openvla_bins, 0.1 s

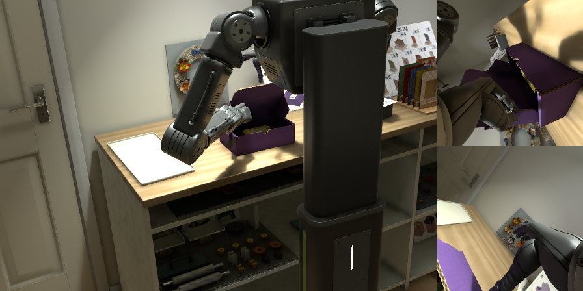R 103 -252 1819, -18 78 60, -70 -53 49, 81, tips 12 -19 99, 17 98 99, 3 97 101, -10 98 97, -23 94 82. L 58 -89 1796, -33 4 94, -90 29 -33, 0, tips 9 -25 103, 17 -33 102, 4 -36 104, -10 -38 101, -23 -69 92. Base. Camera 1597, -7 -92 -40

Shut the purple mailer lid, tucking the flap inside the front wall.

125 133 126 126 128 127 255 128 128 128 128 128 128 128 128 128 128 128 128 128 128 128 128 128 128 128 128 128 0 128 128 128 128 128 128 128 128 128 128 128 128 128 128 128 128 128 128
